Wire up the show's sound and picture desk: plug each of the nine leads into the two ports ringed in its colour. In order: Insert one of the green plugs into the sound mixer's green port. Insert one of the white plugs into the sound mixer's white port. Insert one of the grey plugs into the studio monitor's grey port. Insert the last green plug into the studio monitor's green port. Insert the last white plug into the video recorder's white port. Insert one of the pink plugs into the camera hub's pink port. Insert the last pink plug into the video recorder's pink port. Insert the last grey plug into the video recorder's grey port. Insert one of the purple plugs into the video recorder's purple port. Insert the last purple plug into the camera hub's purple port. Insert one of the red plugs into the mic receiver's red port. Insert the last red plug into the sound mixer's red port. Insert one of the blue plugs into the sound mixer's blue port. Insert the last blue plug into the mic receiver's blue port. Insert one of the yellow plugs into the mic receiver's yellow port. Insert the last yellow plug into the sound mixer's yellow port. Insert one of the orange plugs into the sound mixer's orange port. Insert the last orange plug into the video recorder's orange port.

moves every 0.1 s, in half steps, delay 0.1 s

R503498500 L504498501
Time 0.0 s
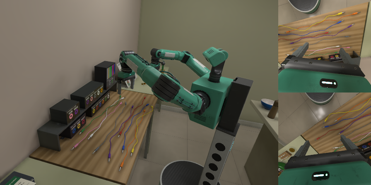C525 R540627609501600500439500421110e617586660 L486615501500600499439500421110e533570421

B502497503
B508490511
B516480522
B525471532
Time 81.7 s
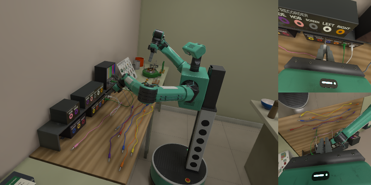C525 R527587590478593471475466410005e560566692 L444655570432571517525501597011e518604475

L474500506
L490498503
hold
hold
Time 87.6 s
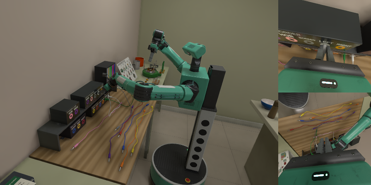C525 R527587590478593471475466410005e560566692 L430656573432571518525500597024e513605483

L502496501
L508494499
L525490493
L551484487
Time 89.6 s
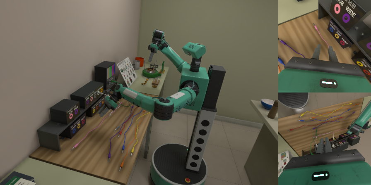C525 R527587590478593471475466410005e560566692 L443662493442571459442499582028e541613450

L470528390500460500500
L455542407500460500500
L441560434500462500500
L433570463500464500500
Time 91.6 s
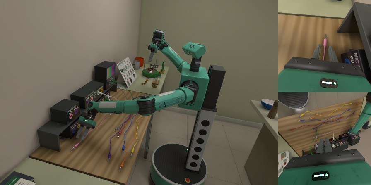C525 R527587590478593471475466410005e560566692 L419688467471571436409499541028e518621472

L486528471500492500500
L490528476500494500500
L495522487
L499512494
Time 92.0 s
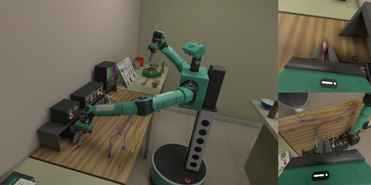C525 R527587590478593471475466410005e560566692 L416694461474571434407500536028e516625475

L501504498
hold
hold
L504496501500500500472
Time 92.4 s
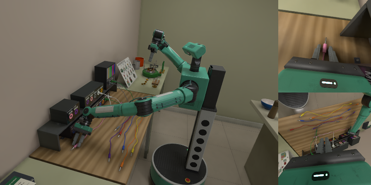C525 R527587590478593471475466410005e560566692 L415695461474571434407499536028e516626476

hold
hold
hold
hold
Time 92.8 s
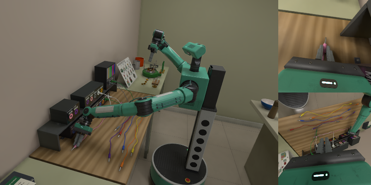C525 R527587590478593471475466410005e560566692 L415695461474571434407500536011e516626475

hold
L505484493e499492502
L507468483499502502500e504482491
L514438463499508502500
L520412448500514500500
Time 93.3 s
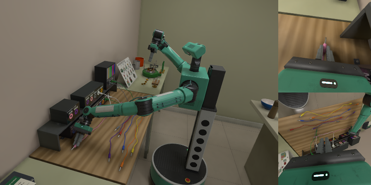C525 R527587590478593471475466410005e560566692 L416691458473570434407499537011e518622471

L522396437500520500500
L521394439500524500500
L520394441500528500500
L519392442500528500500
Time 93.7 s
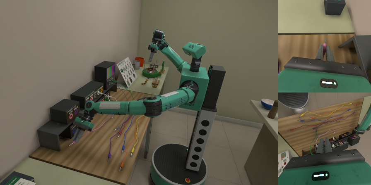C525 R528587590478593471475466410005e560566692 L420671445464571439414500551011e532615457

L520390443497528500500
L523388450499528502500e555482460
L525386461499530502500e551484465
L525382471500530500500e543486474
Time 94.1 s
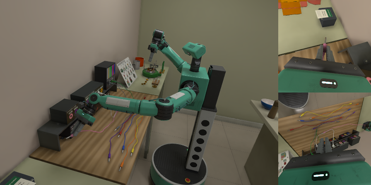C525 R527587590478593471475466410005e560566692 L424648434452571448426499568011e544612448

L527380482500528500500
L527378490500528500500
L528376495497528500500
L531376495497528500500
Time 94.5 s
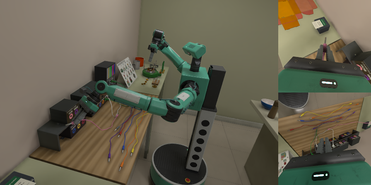C525 R527587590478593471475466410005e560566692 L429624430442571460442500582011e551610444

L531376498500528500500
L531388505500528500500
L530436534500528500500
L529496562499530502500
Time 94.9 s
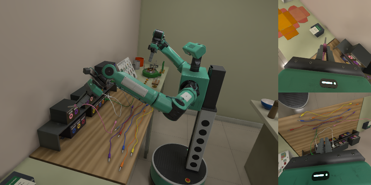C525 R527587590478593471475466410005e560566692 L435600431435570472460500592011e553607443

L521554574500530500500
L514588574500528500500
L508604575500528500500
L508606575500530500500
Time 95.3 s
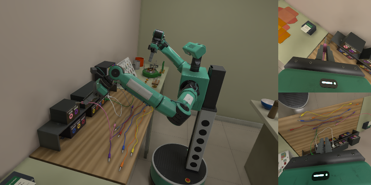C525 R527587590478593471475466410005e560566692 L438612445430570485480501598011e560615439

L508604575501530498500
L508604575501530498500
L503602576500528500500
L495600573500528500500
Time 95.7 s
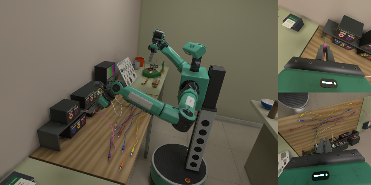C525 R527587590478593471475466410005e560566692 L439635460429571500501501600011e565620437

L471590572502528501500
Re498502499 L444576568502528501500e444478524
L425550555500522500500
L417524537500514500500
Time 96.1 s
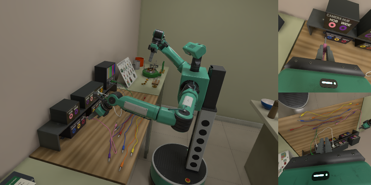C525 R527587590478593471475466410005e560566692 L431653475431570515521500598011e556617440

L432514528
L448504517499502502500
L471498509
L489496505
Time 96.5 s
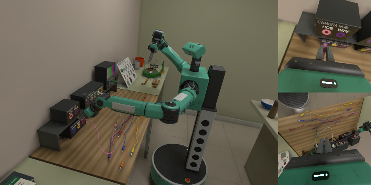C525 R527587590478593471475466410005e560566692 L417656479431571518525500597011e545614447

hold
L502496501
hold
hold
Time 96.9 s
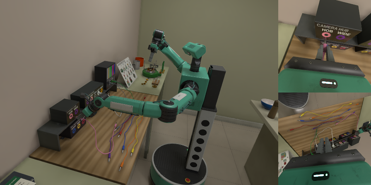C525 R528587590478593471475466410005e560566692 L416656480431570518525501597011e545614447

hold
hold
L500496503
L497496505
L492496504501500498500
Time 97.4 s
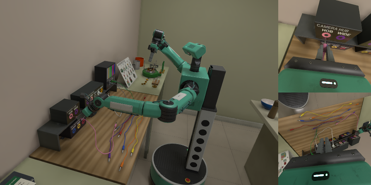C525 R527587590478593471475466410005e560566692 L416656480431570518525500597011e544614448

L492496504
L492496504
L492496504
L492496504
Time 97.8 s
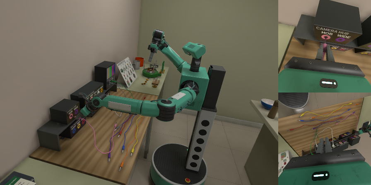C525 R527587590478593471475466410005e560566692 L413656480432571518525500597011e542613449

hold
L500496503499500502500
hold
hold
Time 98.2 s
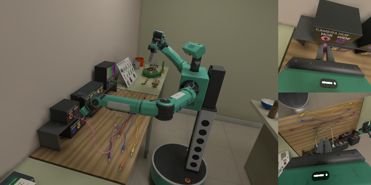C525 R527587590478593471475466410005e560566692 L412656481432571518525500597011e541613450

L495496504
L487496505
L480496508500500503500
L474494509
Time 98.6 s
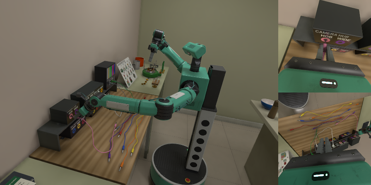C525 R528587590478593471475466410005e560566692 L410656481432571518526500597011e539613451

L471494509
L469494510501500506500
L475494507501498506500
L484494506
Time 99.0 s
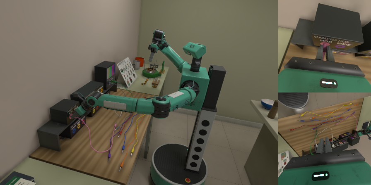C525 R528587590478593471475466409005e560566692 L407656482432571519526500597011e535613454

hold
hold
hold
hold
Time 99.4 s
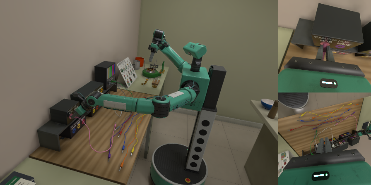C525 R528587590478593471475466410005e560566692 L407656482433571518526500597011e535613455

L499496502
L510496500499498504500
L512496501
L509494501500500500500
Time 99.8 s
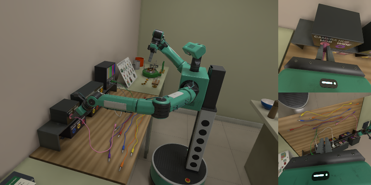C525 R527587590478593471474466410005e560566692 L407656482431571518525501597011e536613453

hold
hold
L506494502 B500500500
hold
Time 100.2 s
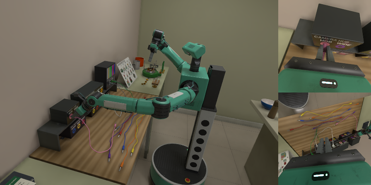C525 R527587590478593471474466410005e560566692 L407656482432571518525500597011e536613453

hold
hold
L503496502
hold
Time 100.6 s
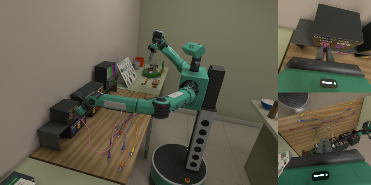C525 R527587590478593471474466410005e560566692 L407656482432571518526500597011e536613453

hold
hold
L504496501500500500517
hold
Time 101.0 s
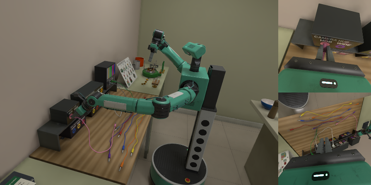C525 R527587590478593471474466410005e560566692 L407656482432571518526500597017e536613453

hold
L503496502
hold
L513492499
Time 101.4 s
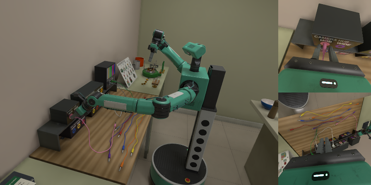C525 R527587590478593471474466410005e560566692 L407656482432571518526500597028e536613453

L529486494
L560480484
L595478477500502500500
L613484482500518500500
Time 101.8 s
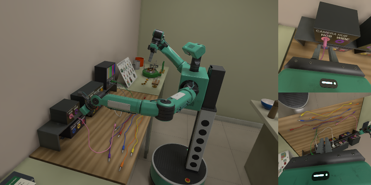C525 R527587590478593471474466410005e560566692 L418653479432571518526500597028e547614446

L616498499500540500500
L608512525500556500500
L599522548500562500500
L590526566500564500500
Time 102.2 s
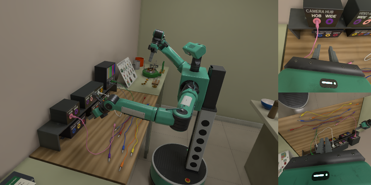C525 R527587590478593471474466410005e560566692 L440655483441571540557501582028e563620438

L586528576500566500500
L582532578500566500500
L581538577501566498500
L572552571501566498500
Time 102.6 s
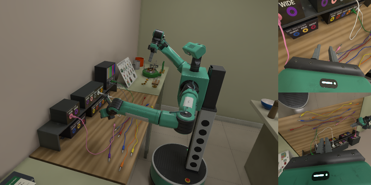C525 R527587590478593471474466410005e560566692 L457662498465571561587501549028e565622437

L563566564500566500500
L549576552500562500500e449494523
L535578537500558500500e439492528
L522570525500546500500e440496529
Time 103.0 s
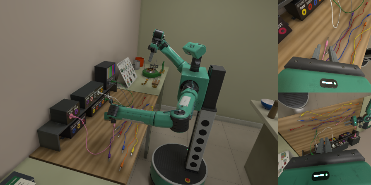C525 R527587590478593471474466410005e560566692 L467677508495571570600501506028e557621440

L511560515500530500500e453504525
L506540509500514500500e471504516
L504520505e485502511
L505506503
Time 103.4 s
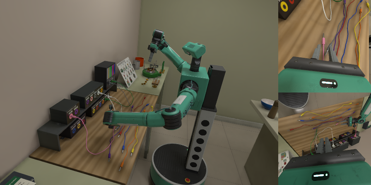C525 R527587590478593471474466410005e560566692 L468687510506571571600500492028e551621443

L503500502
hold
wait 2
L502498504
L501502513500496500500
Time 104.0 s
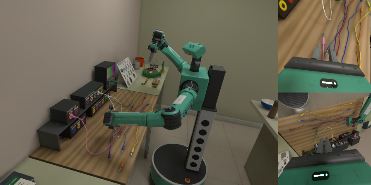C525 R527587590478593471474466410005e560566692 L468688510505571571600500492028e550621443

L500508527500490500500
L499518539500486500500
L497526542500482500500
L499528533
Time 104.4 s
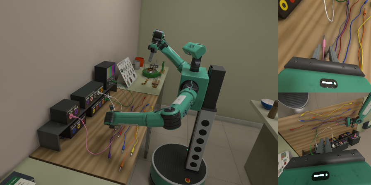C525 R527587590478593471474466410005e560566692 L468691516500571571600500500028e549622444

L502524521500494500500
L502514511
L501506506
hold
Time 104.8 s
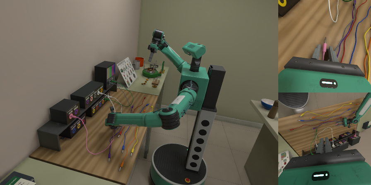C525 R527587590478593471474466410005e560566692 L468695520497571571600500504028e548623445

hold
L503498502500500500471
hold
hold
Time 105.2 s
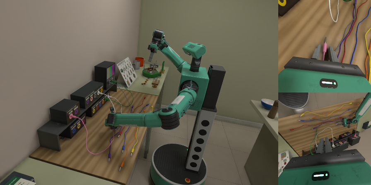C525 R527587590478593471474466410005e560566692 L468696520497571571600500504014e548623445

hold
hold
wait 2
L502482497
L503464490499498502500
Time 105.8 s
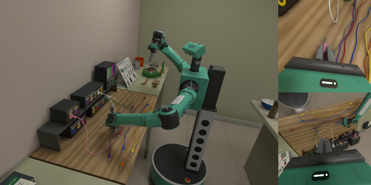C525 R527587590478593471474466410005e560566692 L468695520497571571600500504012e548623444

L502432477499484502500
L499406470500468500500
L494390474500452500500
L490392486500442500500
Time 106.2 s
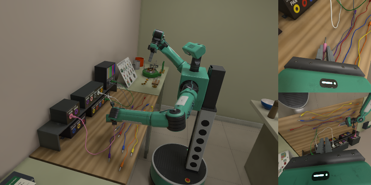C525 R527587590478593471474466410005e560566692 L467678515482571568597500525012e560622439

L484402516500438500500
L479414544500436500500
L475434566500438500500
L474450575500440500500
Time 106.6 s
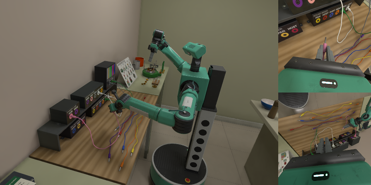C525 R527587590478593471474466410005e560566692 L462660522455571553577501564012e562621438

L462464578503440500500e426462536
L445472574502438501500
L423480563502438501500
L410494551502442501500
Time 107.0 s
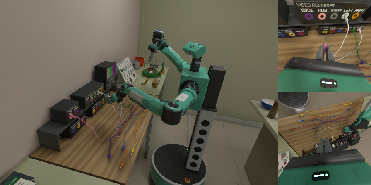C525 R527587590478593471474466410005e560566692 L451654537436571530543500590012e544612448

L411502535502460501500e407472576
L422506523500480500500e433482560
L448504512e461490538
L474504506
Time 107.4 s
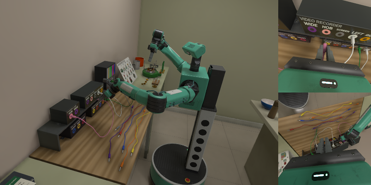C525 R527587590478593471474466410005e560566692 L434656543432571518526500597012e530608460

L492500501
hold
hold
hold
hold
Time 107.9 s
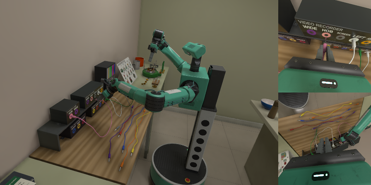C525 R527587590478593471474466410005e560566692 L433656543432571518526500597012e529608461

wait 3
L500498503
L498498503
L494498505
L491498506
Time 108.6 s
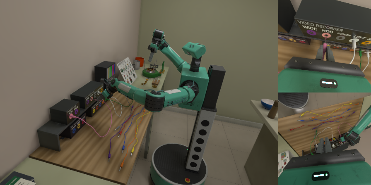C525 R527587590478593471474466410005e560566692 L432656543432571518526500597012e528608461

L491498506
L492496504
L493496503
hold
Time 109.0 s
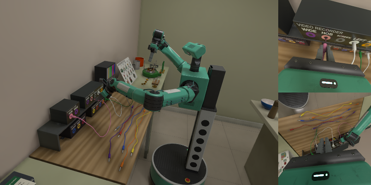C525 R527587590478593471474466410005e560566692 L429656544432571518526500597012e527608463

L500498503
hold
hold
L495496504
L487496505
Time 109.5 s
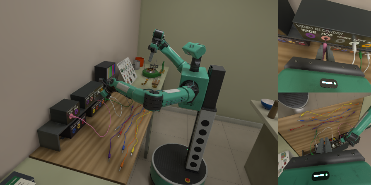C525 R527587590478593471474466410005e560566692 L429656544432571518525500597012e526608463

L478496507
L474496509500500503500
L471496509
L469496510
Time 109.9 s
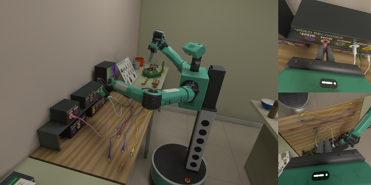C525 R528587590478593471474466410005e560566692 L425656545432571518526500597012e524608466

L475496507
hold
hold
hold
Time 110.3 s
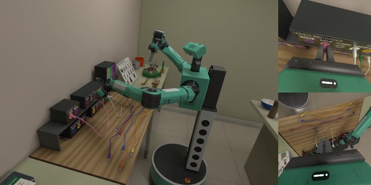C525 R528587590478593471475466410005e560566692 L424656545432572518526500597012e523608467

L497496500
L508496499500500503500
L510496500
L510496500
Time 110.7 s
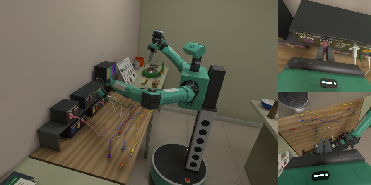C525 R526587590478593471474466410005e560566692 L424656545432571518526500597012e524608466

hold
hold
L504496501
hold
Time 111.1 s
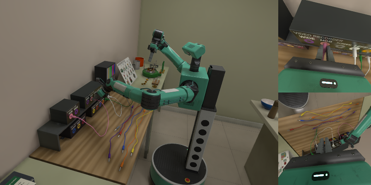C525 R527587590478593471474466410005e560566692 L424656545432571518526500597012e524608466

hold
hold
L504496501
hold
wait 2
